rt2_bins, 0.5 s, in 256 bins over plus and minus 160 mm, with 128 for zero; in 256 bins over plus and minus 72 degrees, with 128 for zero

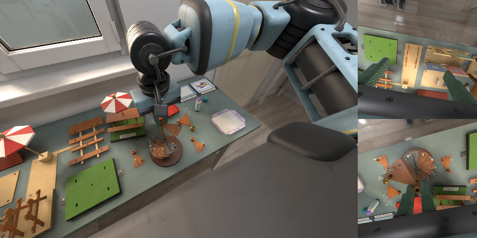R 421 -86 216, 0 0 -100, -4 100 0, 14. L 324 389 290, 0 0 -100, 0 100 0, 110. Base. Head -26 51. Camera 184 -33 521, 56 -27 -78, -43 -90 0

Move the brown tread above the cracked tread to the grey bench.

0 138 122 128 128 128 129 234 128 128 128 128 128 128 0 128 128 128 128 128
